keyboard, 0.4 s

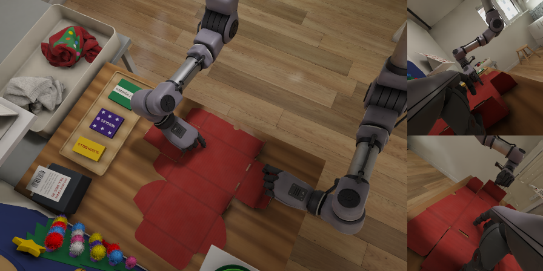R -77 875 297, 2 100 -1, 85 -2 -52, 66, tips 16 -10 123, 25 98 126, 5 44 74, -11 40 66, -27 38 60. L 169 824 152, -40 89 24, 75 47 -46, 24, tips 16 -19 108, 23 -73 110, 5 -43 74, -11 -40 66, -27 -38 60. Base. Camera 890, -3 94 34, 100 3 0

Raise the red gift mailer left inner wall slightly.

R> x15 L> a29 r34 w18 i1 j1 x1
